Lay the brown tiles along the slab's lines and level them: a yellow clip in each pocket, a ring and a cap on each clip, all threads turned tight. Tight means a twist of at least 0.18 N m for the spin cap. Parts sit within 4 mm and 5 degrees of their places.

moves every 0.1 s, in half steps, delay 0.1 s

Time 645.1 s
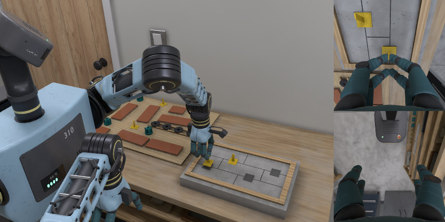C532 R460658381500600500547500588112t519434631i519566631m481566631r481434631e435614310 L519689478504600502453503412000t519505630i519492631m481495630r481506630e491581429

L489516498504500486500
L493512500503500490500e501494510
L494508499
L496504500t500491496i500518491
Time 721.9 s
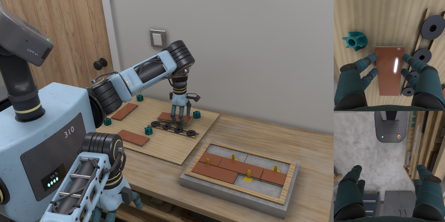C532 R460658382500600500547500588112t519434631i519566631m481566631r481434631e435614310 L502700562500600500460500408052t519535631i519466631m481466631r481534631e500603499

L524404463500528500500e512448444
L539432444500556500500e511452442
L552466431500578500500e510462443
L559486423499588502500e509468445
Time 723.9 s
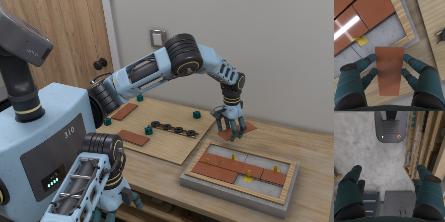C532 R460658381500600500547500588112t519434631i519566631m481566631r481434631e435614310 L548685505499600500450500587052t519535631i519466631m481466631r481534631e504585460

L558498420498590499500e509538449
L558498420498588499500e508536458
L558498420501588498500e507540460
L556498424501584498500e506536469
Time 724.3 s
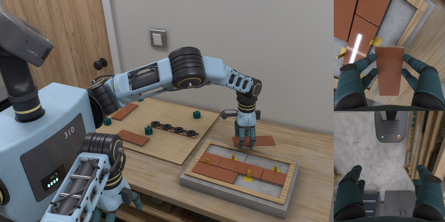C532 R460658381500600500547500588112t519434631i519566631m481566631r481434631e435614310 L559685490498600500507500600052t519535631i519466631m481466631r481534631e506591451

L544504436499570497500
L533510452498550499500
L516510472498528499500
hold
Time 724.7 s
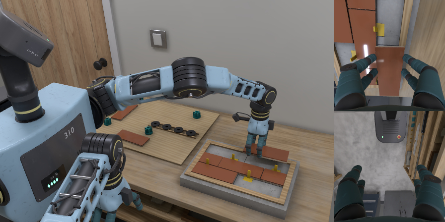C532 R460658381500600500547500588112t519434631i519566631m481566631r481434631e435614310 L567686480498600500545500590052t519535631i519466631m481466631r481534631e507596447

hold
L498496499
hold
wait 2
L497508498499500497500
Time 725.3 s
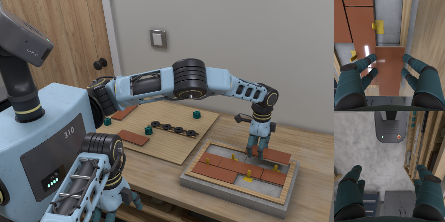C532 R460658381500600500547500588112t519434631i519566631m481566631r481434631e435614310 L568687479499600500547501588052t519535631i519466631m481466631r481534631e507598447

L497518498499498497500
L498522496500498504500
L499518495503500511500
L500514496504500514500e512548503
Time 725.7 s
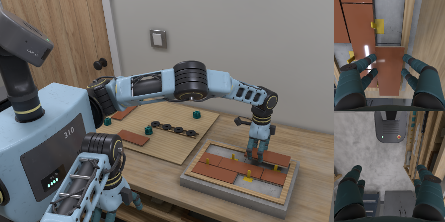C532 R460658381500600500547500588112t519434631i519566631m481566631r481434631e435614310 L568690479498600500547501588052t519535631i519466631m481466631r481534631e508599447

L498512496504500514500e509546501
L497510498
L497510498
L497508498
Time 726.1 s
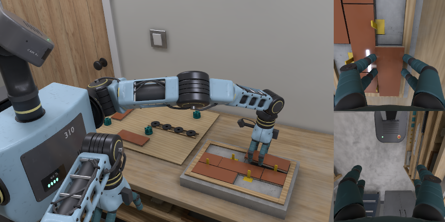C532 R460658381500600500547500588112t519434631i519566631m481566631r481434631e435614310 L568692478490600502547503588052t519535631i519466631m481466631r481534631e509606448

L499508497t500489498i500519496m500519496r500481496
Lt500496499i500506499m500506499r500493499
Lt500501500i500499500m500499500r500501500
Lt500503500i500497500m500497500r500503500
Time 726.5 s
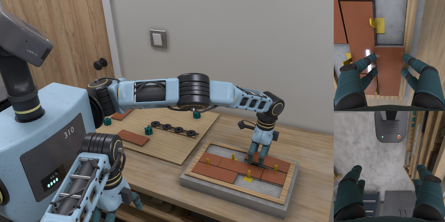C532 R460658381500600500547500588112t519434631i519566631m481566631r481434631e435614310 L569694478490600502547503588054t519535631i519465631m481465631r481535631e510608448

Lt500505500i500496500m500496500r500505500
hold
Li500497500m500497500
hold
hold
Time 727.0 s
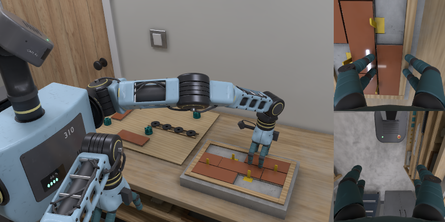C532 R460658381500600500547500588112t519434631i519566631m481566631r481434631e435614310 L569694478491600502547503588063t519540631i519461631m481461631r481540631e510608448

hold
L496478500t500503500i500496500m500496500r500503500
L496456500
L492438502500498500500
L483434506500494500500
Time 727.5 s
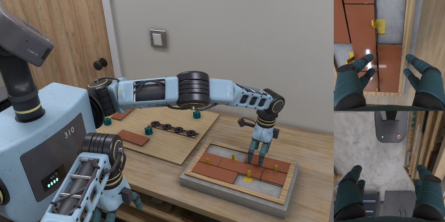C532 R460658381500600500547500588112t519434631i519566631m481566631r481434631e435614310 L569691478491600502547503588067t519542631i519459631m481458631r481541631e509606447

L454452524500472500500
L424472544501448498500e481446484
L395490562501426498500
L381496570501416498500
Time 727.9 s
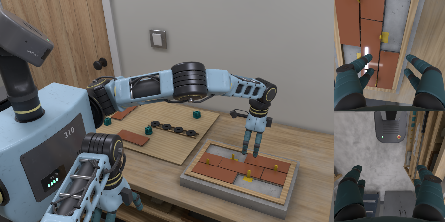C532 R460658381500600500547500588112t519434631i519566631m481566631r481434631e435614310 L563683481491600500535503594070t519543631i519457631m481457631r481542631e507598445

L372498574501412498500
L372500574501410498500e485462505
L369500574501408498500
L369502574501408498500
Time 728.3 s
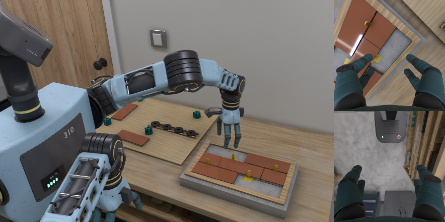C532 R460658381500600500547500588112t519434631i519566631m481566631r481434631e435614310 L540683494494600496480503598070t519543631i519457631m481457631r481542631e503590444

L369502574503408499500
L371502575502408501500
L371500575503408502500e505490542
L371500575503408502500
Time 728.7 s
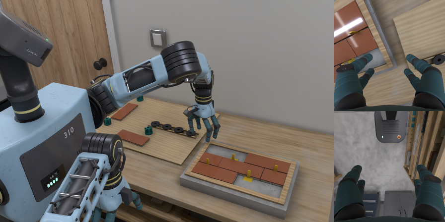C532 R460658381500600500547500588112t519434631i519566631m481566631r481434631e435614310 L519683507498600494433503574070t519543631i519457631m481457631r481542631e502586448

L370500573503410502500
L370502573503410502500
L370502573504410500500
L369502570504408500500
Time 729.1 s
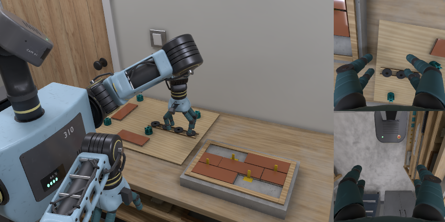C532 R460658381500600500547500588112t519434631i519566631m481566631r481434631e435614310 L498683519500600495405502530070t519543631i519457631m481457631r481542631e504584458

L367502566503410502500
L365500561503410502500e497518593
L361500556502410504500e492520597
L361502549502410504500
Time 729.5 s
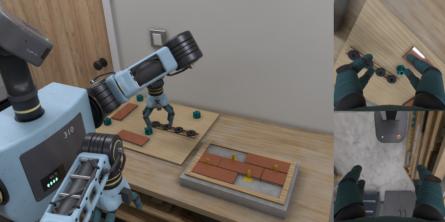C532 R460658381500600500547500588112t519434631i519566631m481566631r481434631e435614310 L476684530502600497402502478070t519543631i519457631m481457631r481542631e505587472

L358502542502410504500
L359504536502410504500
L366512531502416504500
L381524526502428504500
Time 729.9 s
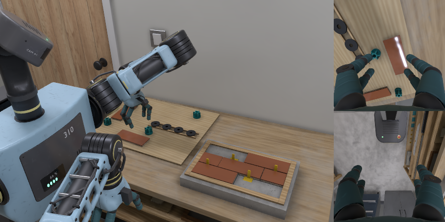C532 R460658381500600500547500588112t519434631i519566631m481566631r481434631e435614310 L453684537502600499426500432070t519543631i519457631m481457631r481542631e501592490

L414542517502452504500
L448552509
L477542503
hold
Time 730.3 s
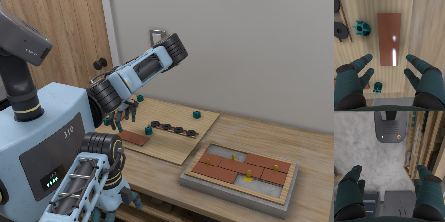C532 R460658382500600500547500588112t519434631i519566631m481566631r481434631e435614310 L439691540500600500447500415070t519543631i519457631m481457631r481542631e496598504

hold
hold
hold
L500514500
L502530501
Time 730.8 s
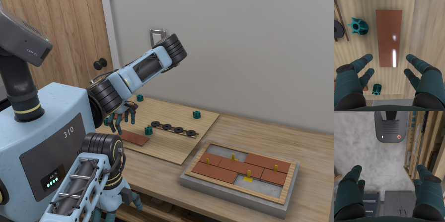C532 R460658381500600500547500588112t519434631i519566631m481566631r481434631e435614310 L439693540500600500447500415070t519543631i519457631m481457631r481542631e495599505

L502544501
L500546500
L498544499
L498538499
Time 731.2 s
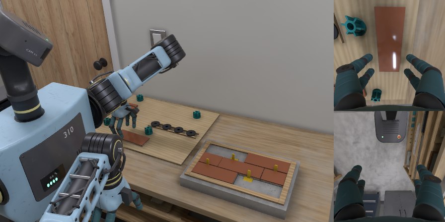C532 R460658381500600500547500588112t519434631i519566631m481566631r481434631e435614310 L440699540500600500447500415070t519543631i519457631m481457631r481542631e493601508

L498526499
hold
hold
Lt500493500i500506500m500506500r500494500
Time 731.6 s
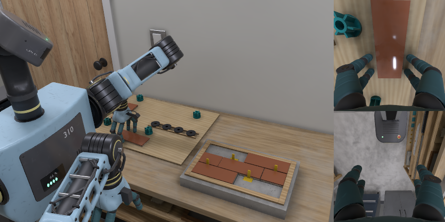C532 R460658381500600500547500588112t519434631i519566631m481566631r481434631e435614310 L440704540500600500447500415070t519543631i519457631m481457631r481542631e492602510

Lt500487500i500513500m500512500r500488500
Lm500512500
Lt500496500i500507500m500507500
Lt500491499i500515498m500515498r500485498
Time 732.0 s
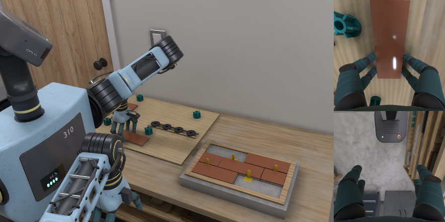C532 R460658381500600500547500588112t519434631i519566631m481566631r481434631e435614310 L440704540500600500447500415056t519535631i519464631m481463631r481536631e492602510

Lt500485497i500526494m500525494r500476494
Lt500484497i500527494m500526494r500475494
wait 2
L497470498i500525494
L498440499
L507404495498502499500
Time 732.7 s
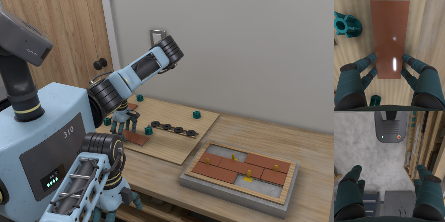C532 R460658381500600500547500588112t519434631i519566631m481566631r481434631e435614310 L440704540500600500447500415052t519534631i519466631m481465631r481534631e492602509

L525390489498508499500
L560406477498530499500
L595438467501552498500
L621470459501570498500
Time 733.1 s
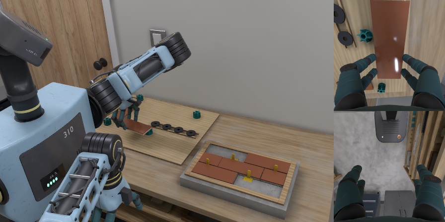C532 R460658381500600500547500588112t519434631i519566631m481566631r481434631e435614310 L446686538500600500440500420052t519534631i519466631m481465631r481534631e498596499

L630488455498576499500
L633496450498578499500
L631496446498580499500
L628496438499580497500e502470393
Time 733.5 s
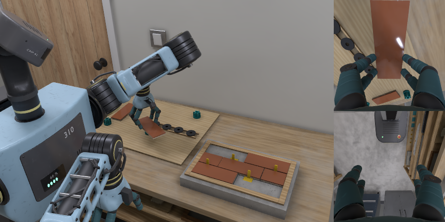C532 R460658381500600500547500588112t519434631i519566631m481566631r481434631e435614310 L468684531500600500412500453052t519534631i519466631m481465631r481534631e504589480

L625496432499580497500e494472395
L622498425499578497500e489478399
L618498420498578499500e485484403
L612496415498578499500
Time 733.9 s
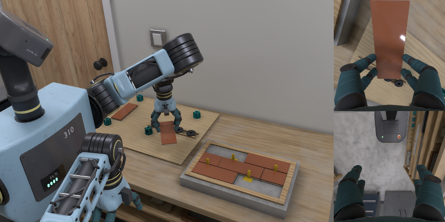C532 R460658381500600500547500588112t519434631i519566631m481566631r481434631e435614310 L489684520500600501400500497052t519534631i519466631m481465631r481534631e504585461

L609496408498578499500
L603496402499578497500
L600496399499578497500
L597496397498578499500
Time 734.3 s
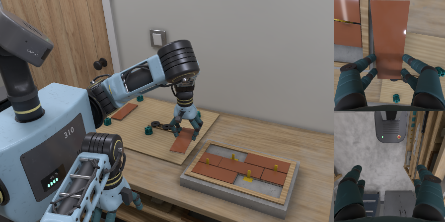C532 R460658381500600500547500588112t519434631i519566631m481566631r481434631e435614310 L508684505500600501409500541052t519534631i519466631m481465631r481534631e501584445

L598496395498578499500e472502440
L598498395498578499500
L598498395497578498500
L597496397497580498500
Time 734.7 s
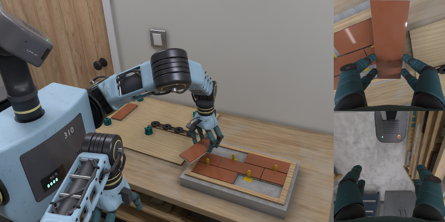C532 R460658381500600500547500588112t519434631i519566631m481566631r481434631e435614310 L525684487500600501436499577052t519534631i519466631m481465631r481534631e496584433

L598496395498580499500
L598496395498578499500e497520477
L598496395498578499500e502522485
L596496394498578499500e510526494
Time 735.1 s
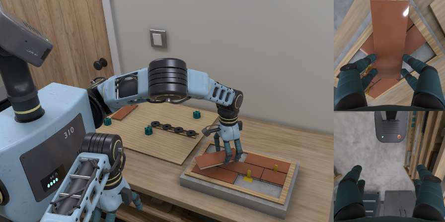C532 R460658381500600500547500588112t519434631i519566631m481566631r481434631e435614310 L542684470499600500477500597052t519534631i519466631m481465631r481534631e494587427

L597496397498578499500
L597496397498578499500
L594496402498574499500
L578504418498562499500
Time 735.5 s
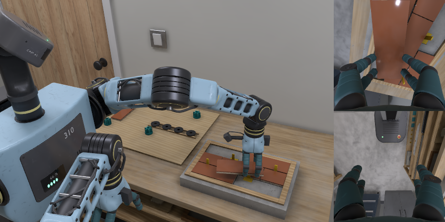C532 R460658381500600500547500588112t519434631i519566631m481566631r481434631e435614310 L558684453499600500523500597052t519534631i519466631m481465631r481534631e495592426

L558510439498546499500
L533510466498526499500
L515504486
hold
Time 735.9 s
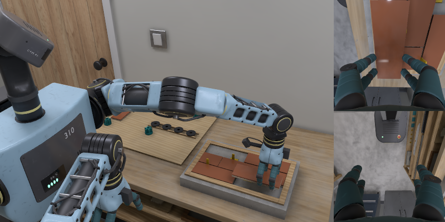C532 R460658381500600500547500588112t519434631i519566631m481566631r481434631e435614310 L568686443498600500547501588052t519534631i519466631m481465631r481534631e499600427

L497496501499500497500
hold
L497496501
hold
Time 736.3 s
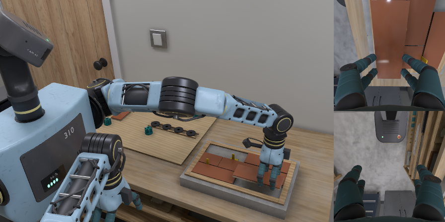C532 R460658381500600500547500588112t519434631i519566631m481566631r481434631e435614310 L568686442500600500547501588052t519534631i519466631m481465631r481534631e499600427

hold
hold
L497496501
hold
L497496501
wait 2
L499512502
L499524502498500499500e505526499
L499530502497500494500e499526490
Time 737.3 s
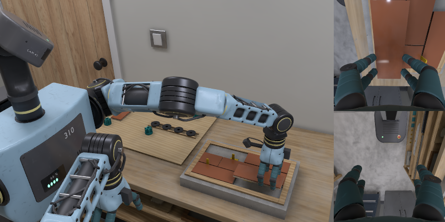C532 R460658381500600500547500588112t519434631i519566631m481566631r481434631e435614310 L569686443500600500547500588052t519534631i519466631m481465631r481534631e500600428

L496524502495500485500
L495516504496500484500
L494512503499500486500
L494510503
